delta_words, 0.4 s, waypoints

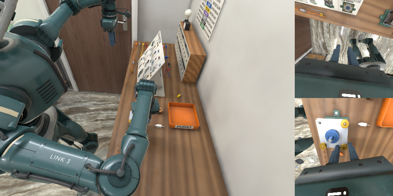R 23 563 390, 1 100 1, 98 -1 22, 27. L -158 363 744, 1 100 0, -4 0 -100, 23. Base. Camera 687, 5 72 69, 100 -7 0

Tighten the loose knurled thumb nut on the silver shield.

R left 1 down 1 away 1 tipaway 0 L right 0 B500500500
